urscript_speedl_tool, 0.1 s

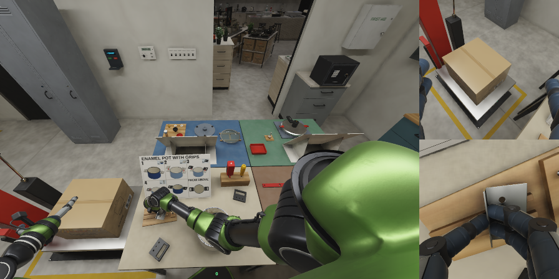R -304 934 328, 0 100 0, 99 0 -15, 0, tips 0 -8 144, 12 6 146, -12 6 146. L -579 583 196, -59 53 61, 71 0 70, 126, tips 0 75 145, 12 -74 147, -12 -74 147. Base. Camera 1848, 0 71 71, 100 0 0

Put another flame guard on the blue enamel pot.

speedl(in_tool([0.000, 0.000, 0.000, 0.00, 0.00, 0.00]), a=5) # right
rq_move(255) # right
set_thumb([0.000, 0.000, 0.000]) # right
set_index([0.000, 0.000, 0.000]) # right
set_middle([0.000, 0.000, 0.000]) # right
speedl(in_tool([0.000, 0.000, 0.000, 0.00, 0.00, 0.00]), a=5) # left
rq_move(0) # left
set_thumb([0.000, 0.000, 0.000]) # left
set_index([0.000, 0.000, 0.000]) # left
set_middle([0.000, 0.000, 0.000]) # left
set_base([0.000, 0.000, 0.00])
